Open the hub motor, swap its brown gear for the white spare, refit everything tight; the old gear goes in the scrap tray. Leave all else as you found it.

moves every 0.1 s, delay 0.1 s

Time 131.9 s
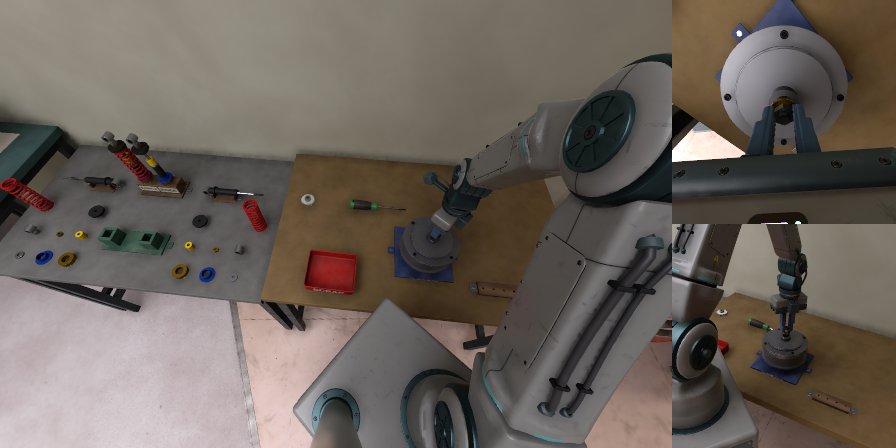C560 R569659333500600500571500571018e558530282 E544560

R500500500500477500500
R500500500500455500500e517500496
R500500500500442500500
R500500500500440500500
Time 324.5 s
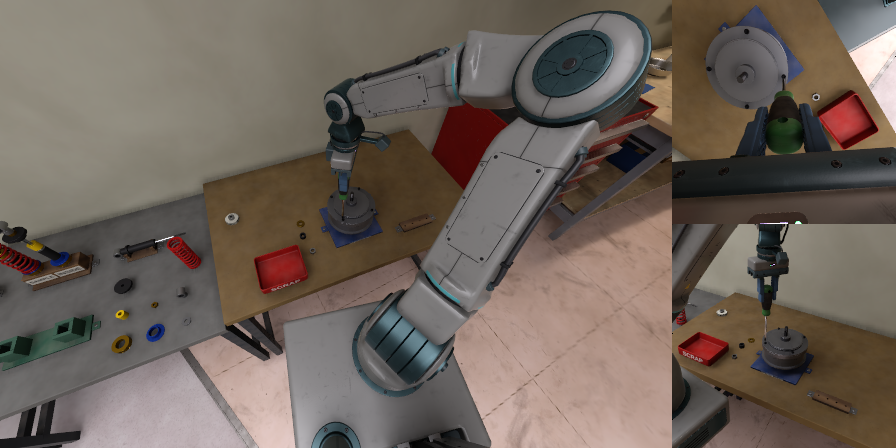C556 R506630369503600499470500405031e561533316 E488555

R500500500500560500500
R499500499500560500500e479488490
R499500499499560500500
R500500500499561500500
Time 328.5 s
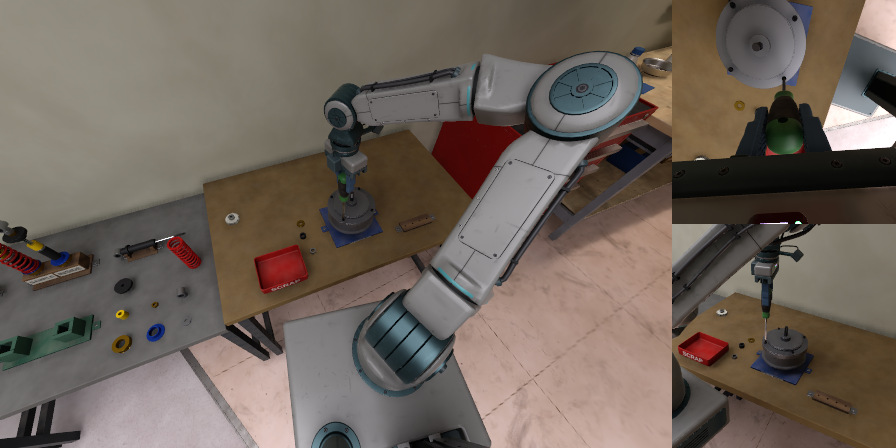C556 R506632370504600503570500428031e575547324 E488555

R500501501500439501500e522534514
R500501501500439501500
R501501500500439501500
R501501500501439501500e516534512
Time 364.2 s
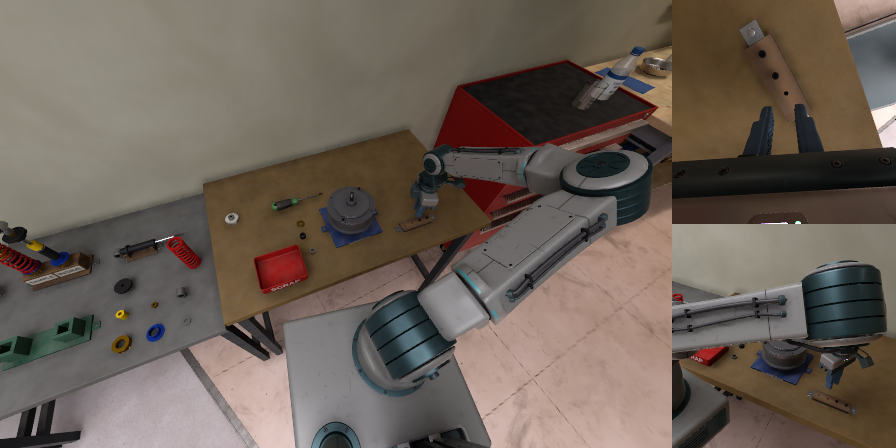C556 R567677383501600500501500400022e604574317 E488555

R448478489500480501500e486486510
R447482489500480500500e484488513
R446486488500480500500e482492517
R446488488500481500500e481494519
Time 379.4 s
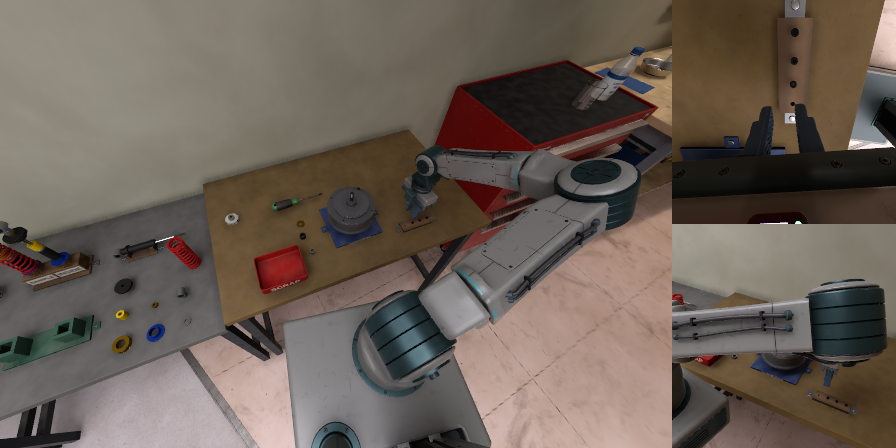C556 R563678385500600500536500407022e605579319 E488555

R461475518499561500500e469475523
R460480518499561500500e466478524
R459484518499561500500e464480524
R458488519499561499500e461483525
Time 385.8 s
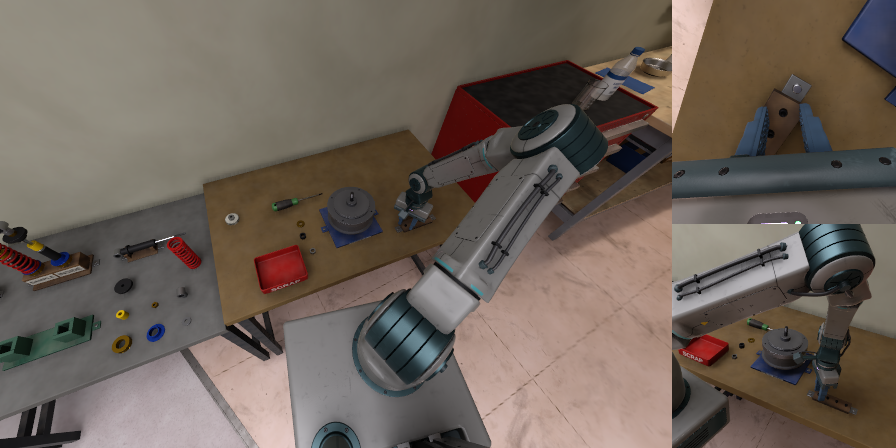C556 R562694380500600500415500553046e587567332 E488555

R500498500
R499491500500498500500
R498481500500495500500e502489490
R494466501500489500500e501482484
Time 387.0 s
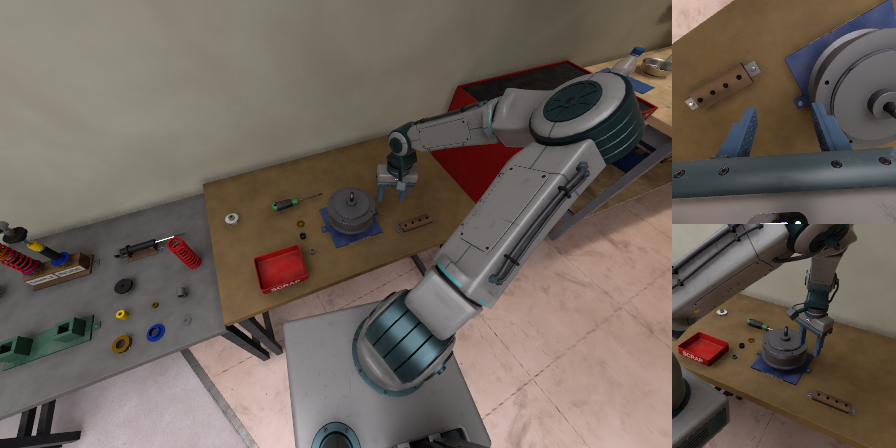C556 R540660383500600500400500497056e581551324 E488555

R448483507500477501500
R452493506500479501500e484508521
R461504505500482500500e487513523
R475518503500487500500
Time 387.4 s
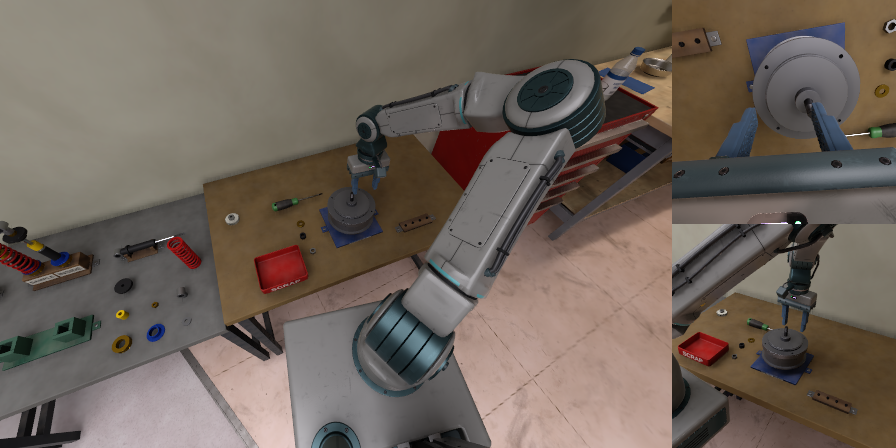C556 R519652386500600500407500464056e573551331 E488555

R488528501500492500500
R496531500
R499529500
R500523500e501513509
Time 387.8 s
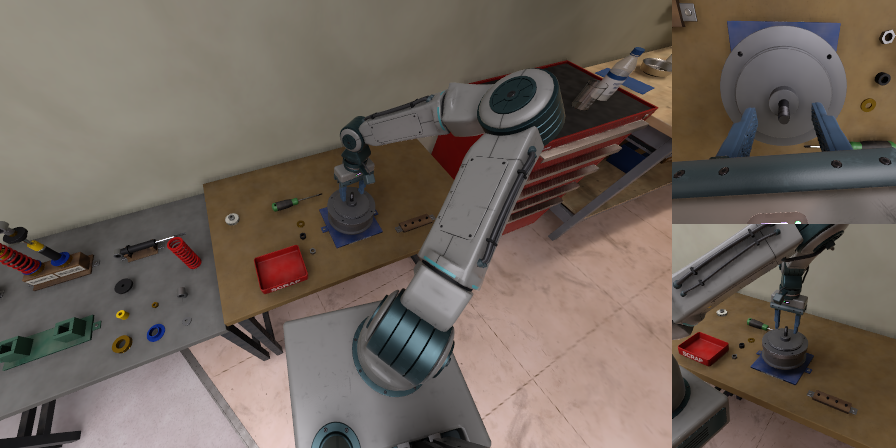C556 R512662387500600500412500452056e569558338 E488555

R500515499
R501507499
hold
hold
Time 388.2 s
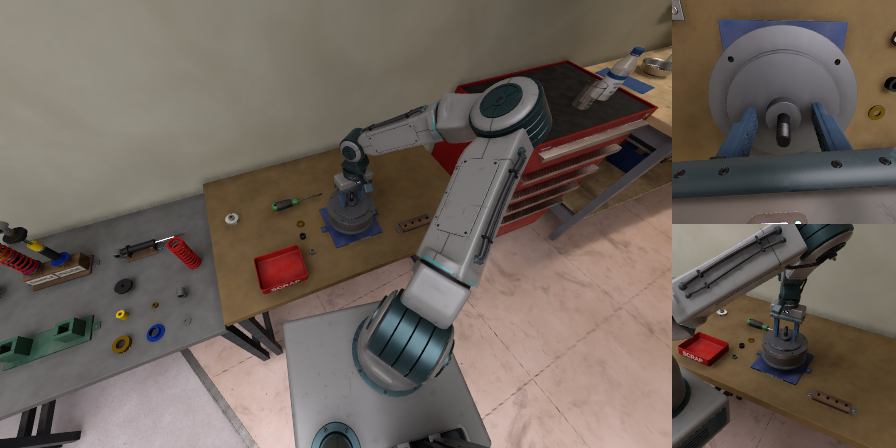C556 R512669386500600500412500452056e569561341 E488555

hold
hold
R500500500500500500460
R500500500500500500460
R500500500500500500460
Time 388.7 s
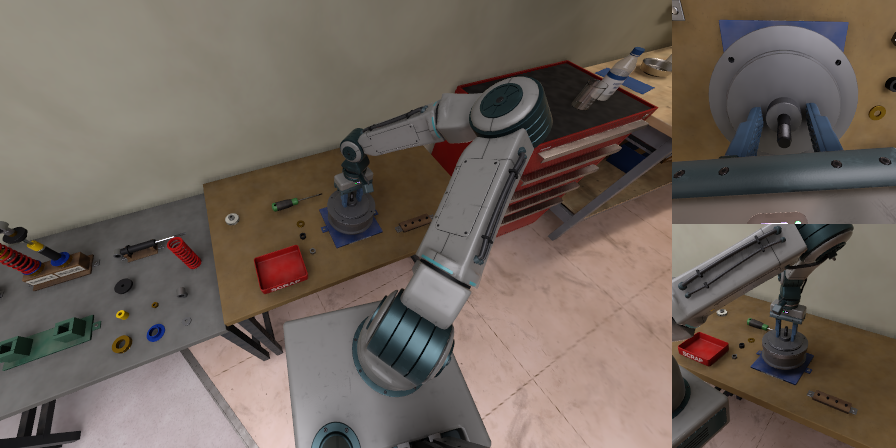C556 R512669386500600500412500452035e569561341 E488555

R500500500500500500490
R500495501500500500490
R500488501500500500490
R501479501
R500473500
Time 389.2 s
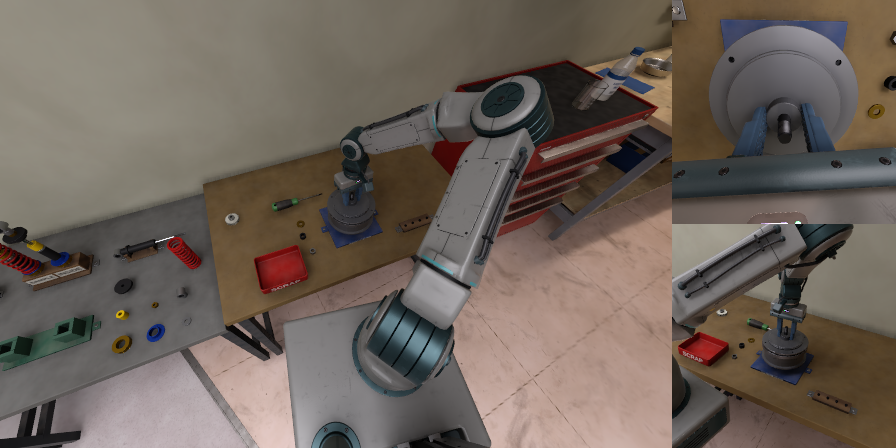C556 R512667387500600500412500452035e569560340 E488555

R500469500e503487488
R500469501e503488488
R504472502
R510476506
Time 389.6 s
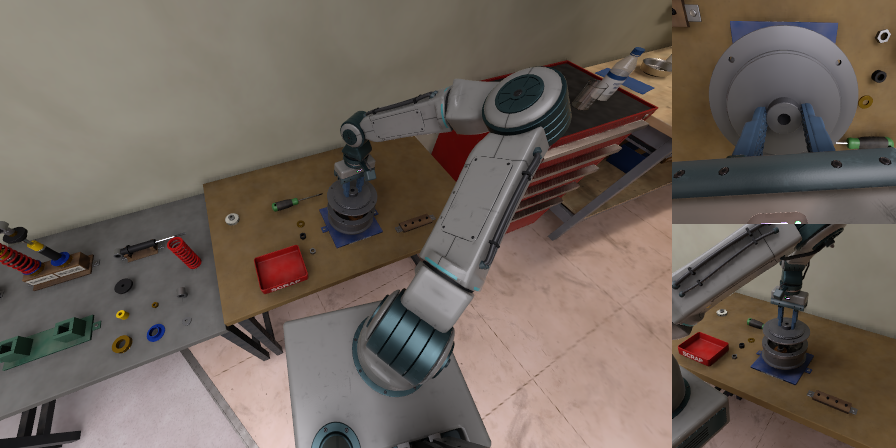C556 R512656387500600500412500452035e570555336 E488555

R522483512
R536491519
R545499524e521512496
R549506526e522518499
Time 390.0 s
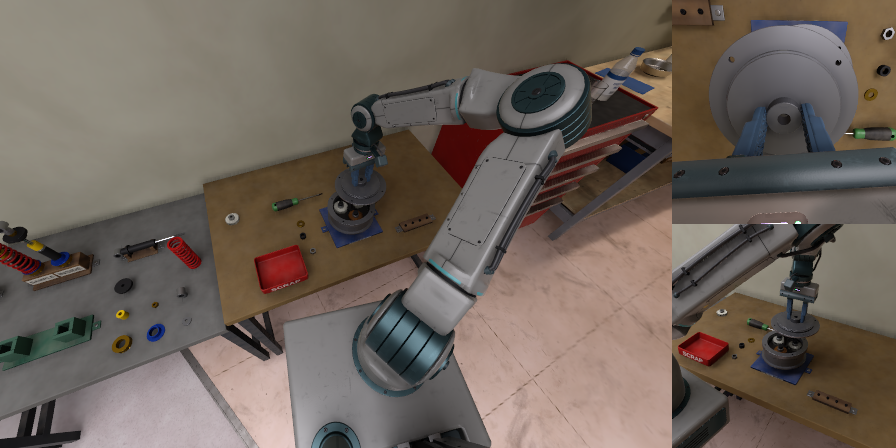C556 R521648391500600500412500452035e574553332 E488555

R548513526e520521502
R546520525
R542528523
R539535520
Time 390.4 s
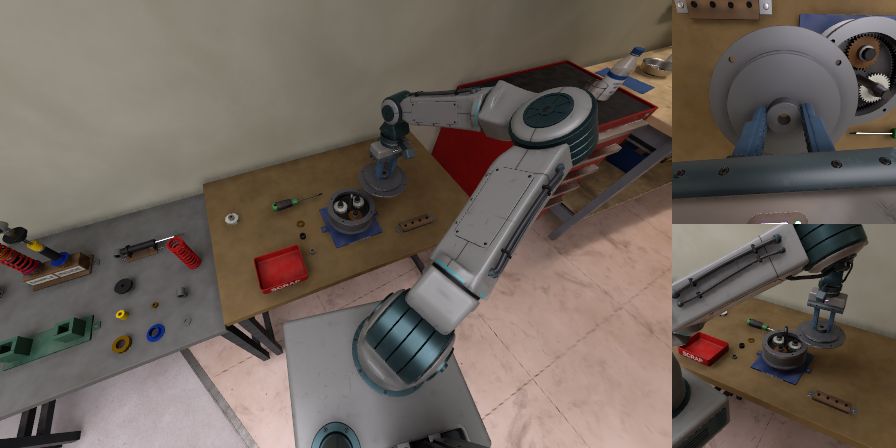C556 R540653402500600499412500452035e582562332 E488555

R532542517e512533511
R526547513e510535512
R518549509e507534512
R511548506
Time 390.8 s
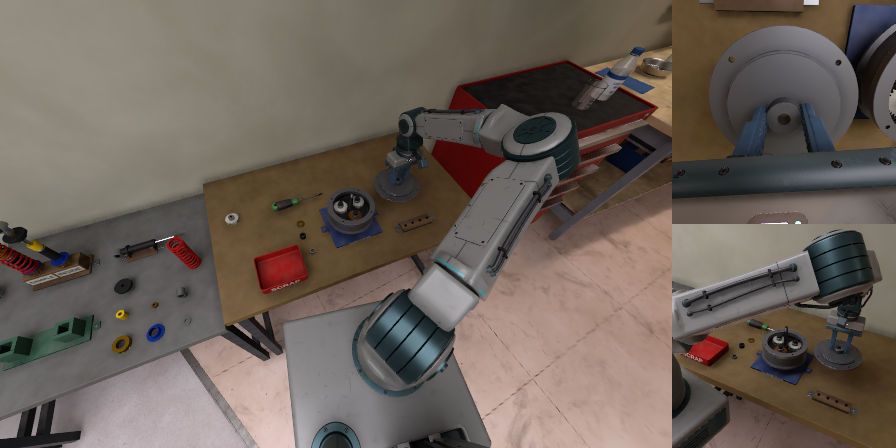C556 R554670410500600499412500452035e587575337 E488555

R505543503
R501535501
R500525500
R500517499
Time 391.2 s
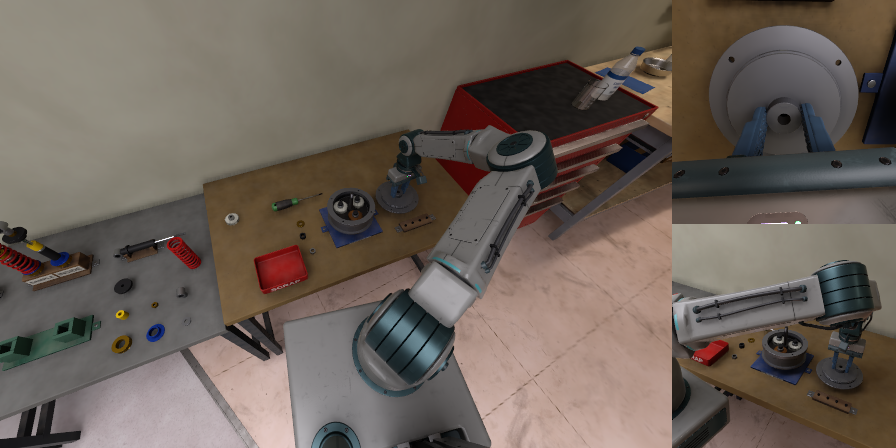C556 R558688411500600500412500452035e587586341 E488555

R499509500
hold
hold
R499503499500500500510
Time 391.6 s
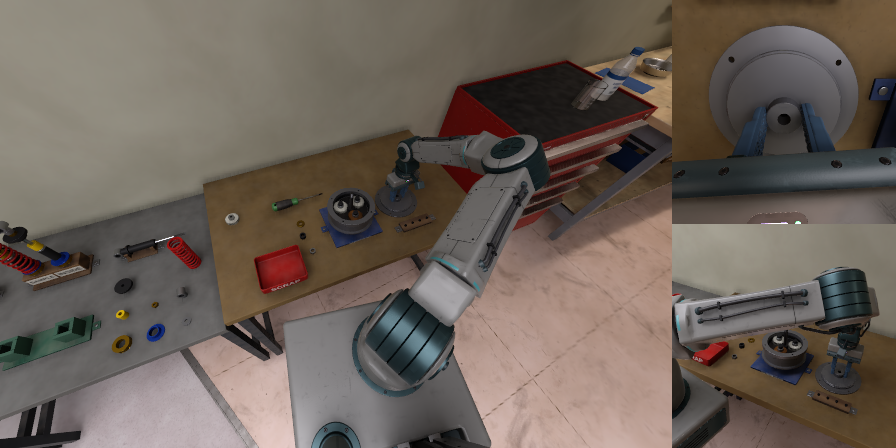C556 R558692412500600500412500452035e587588343 E488555

R499503499500500500509e502504500
hold
hold
R500496500
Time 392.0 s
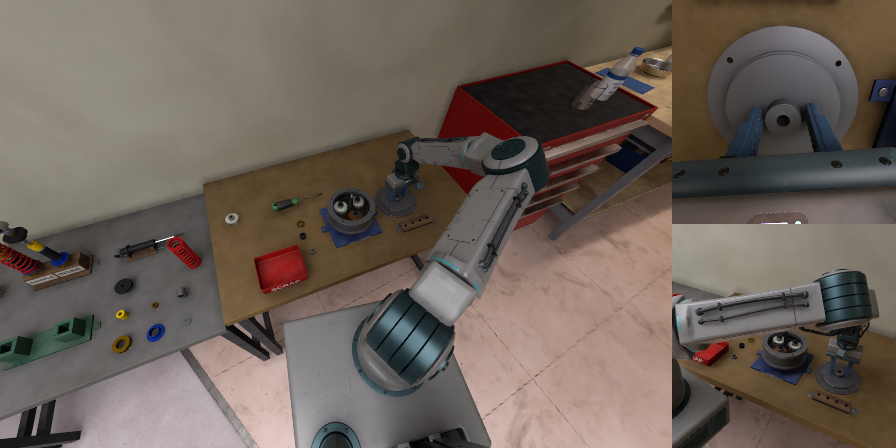C556 R558693411500600500412500452044e587589343 E488555

R500489500
R499476499
R497463498
R491454494500501500500e500471488
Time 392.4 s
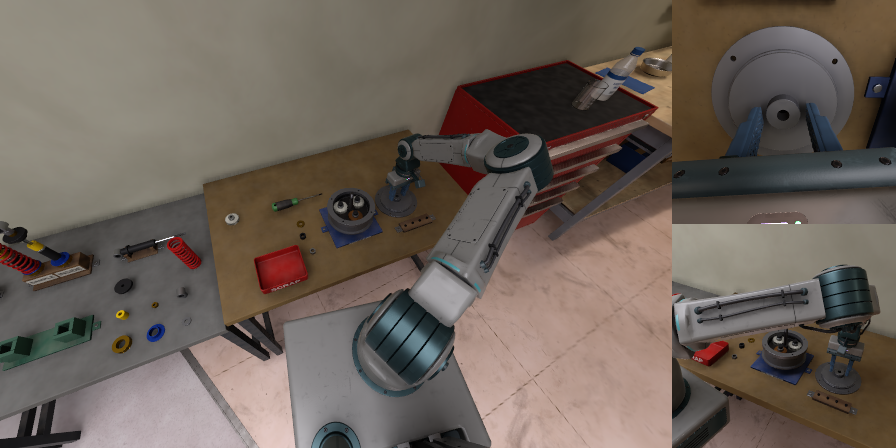C556 R557689411500600500412500452044e587586341 E488555

R483453487e498467486
R474456480500502500500e495465485
R469460476500502500500
R466465473499502501500
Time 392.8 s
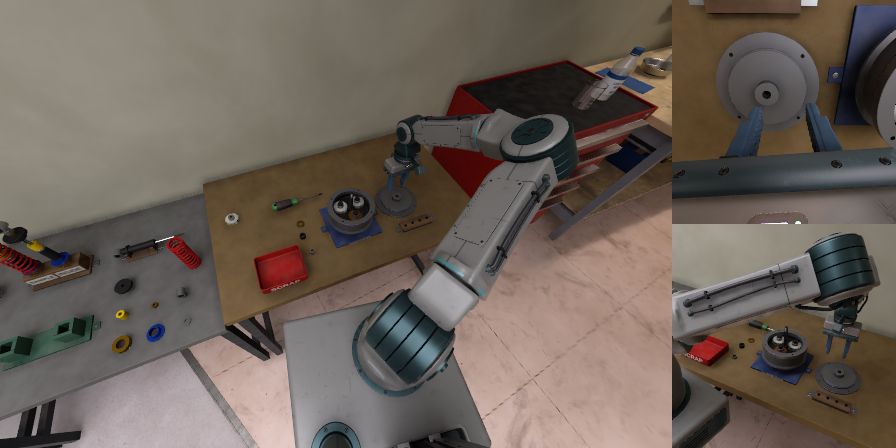C556 R551670406500600500411501454044e586572336 E488555

R464469472499502501500
R461475470e487472490
R458481468500502500500e486476492
R459492468
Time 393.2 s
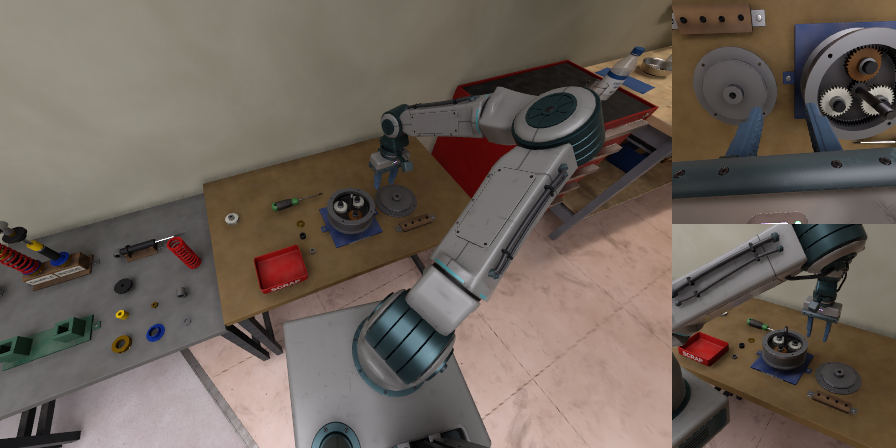C556 R536657394500600500410500456044e581558330 E488555

R459504469499502500500
R465517473
R474529480e488506515
R485534487500501501500e493514517
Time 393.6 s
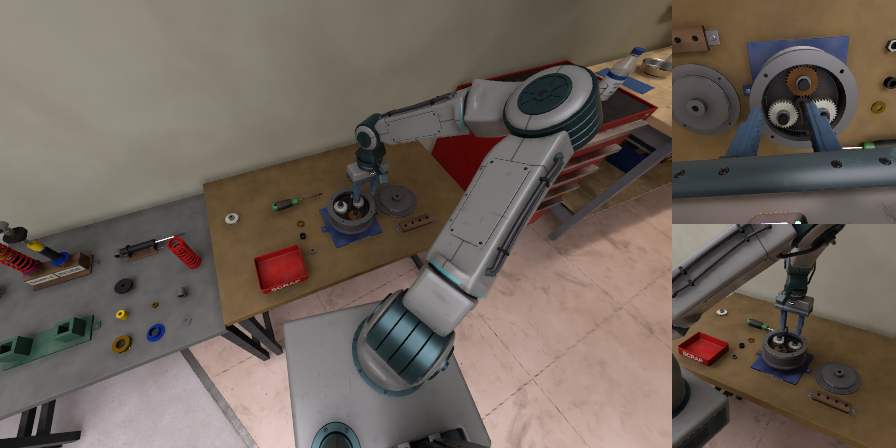C556 R520658382501600500409501459044e574552331 E488555

R493533494e496515516
R498525498500501500500e497513512
R499517499
R500510500
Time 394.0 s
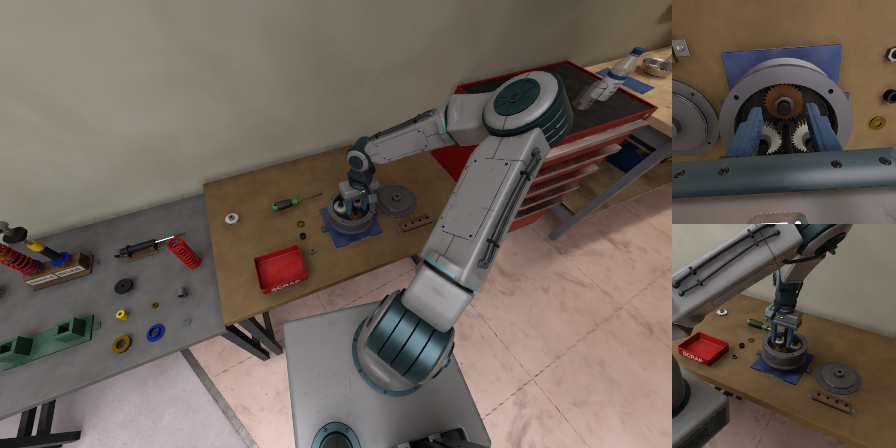C556 R516671378500600500408500460044e571558337 E488555

hold
hold
hold
hold
R500500500500500500460
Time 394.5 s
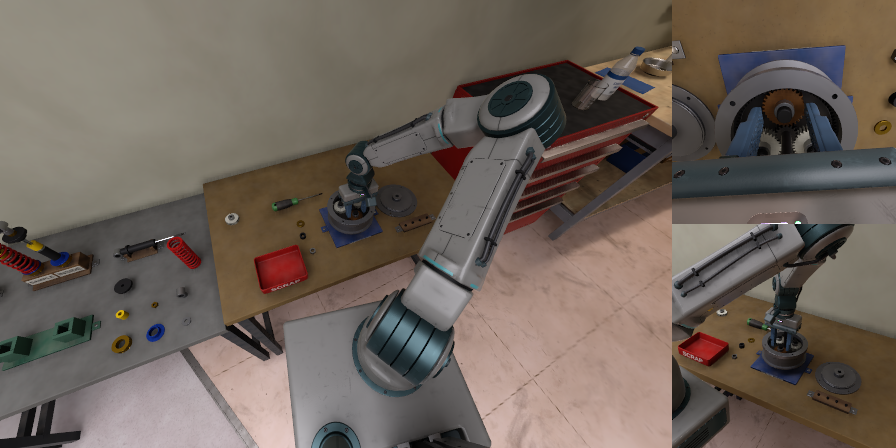C556 R516673378500600500408500460044e571559338 E488555

R500500500500500500460
R500500500500500500467
hold
R501498500
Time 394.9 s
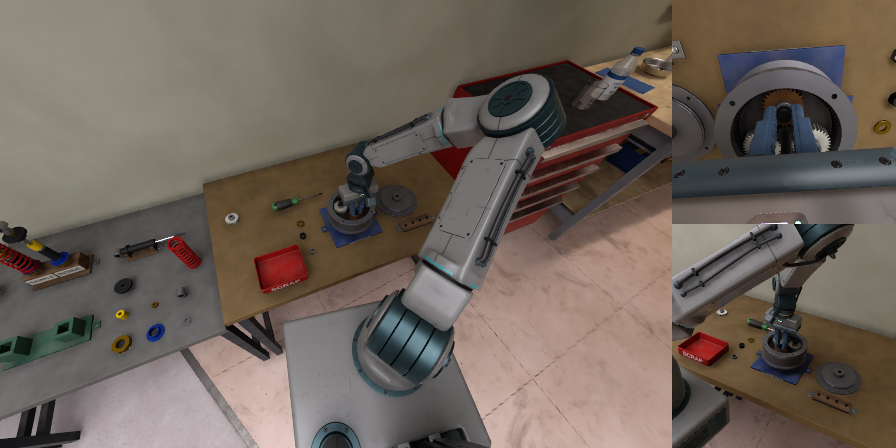C556 R516673378500600500408500460015e571559338 E488555

R500492500
R500483500
R500472500
R500467500e504484484
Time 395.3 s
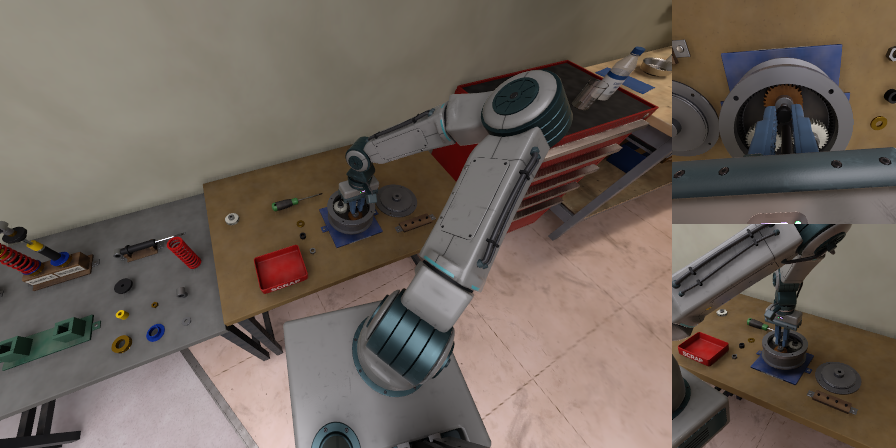C556 R516668378500600500408500460015e571557337 E488555

R501463503e505484483
R503464507e504487485
R507474519e503496494
R511488532e503509506
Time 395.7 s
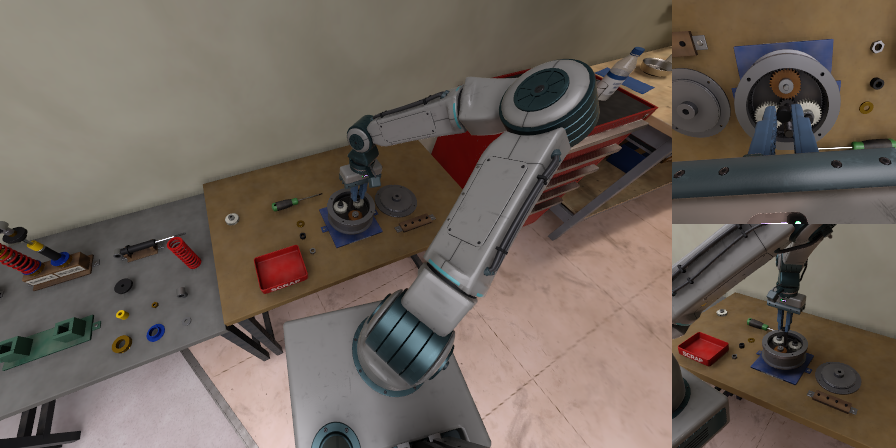C556 R517654380500600500408500460015e572551330 E488555

R514504543e503521518
R516516547e502530525
R516525547
R516531546
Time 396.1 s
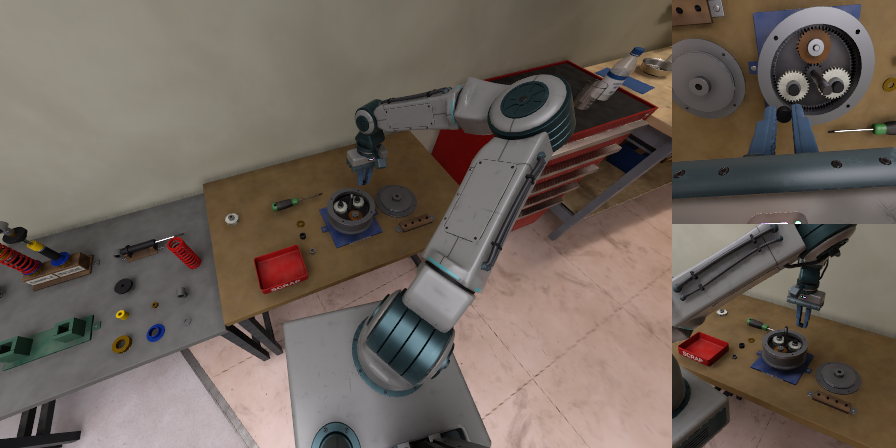C556 R522656398500600499408499460015e573558336 E488555

R515535543
R514538541
R513542538e494542523
R511544534e493544521
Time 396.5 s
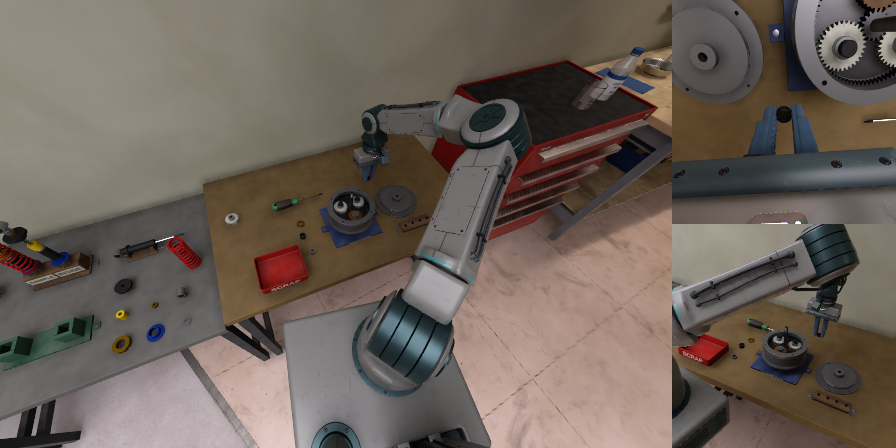C556 R528670415500600499408499460015e571574347 E488555

R509545527e492540517
R507543520e492537514
R504538512
R502531506
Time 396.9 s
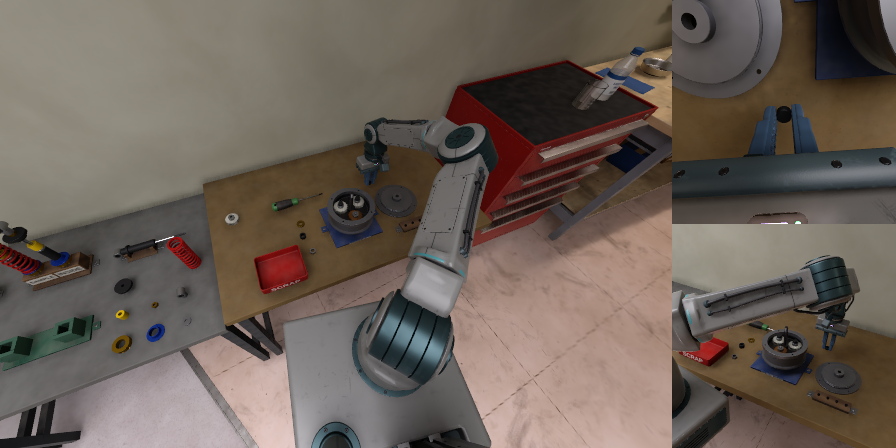C556 R532688426500600499408499460015e568591355 E488555

R500522502
R500514501
R501507500
hold
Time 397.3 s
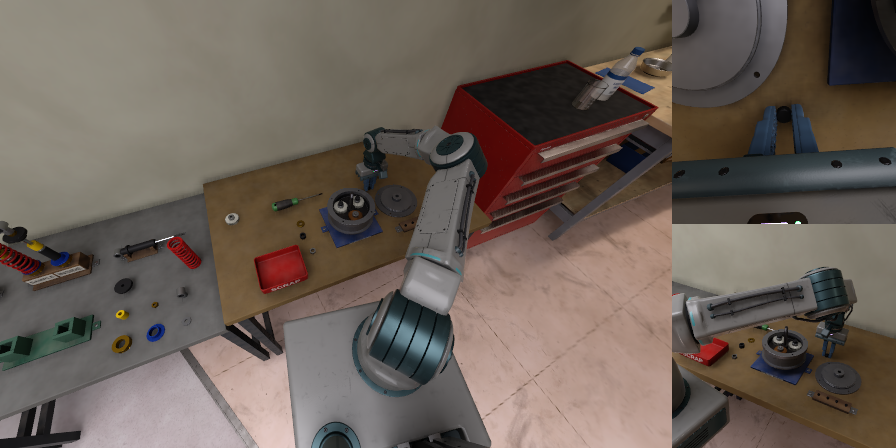C556 R532696427500600500408500460015e566597357 E488555

hold
R500504500500500500523
hold
hold
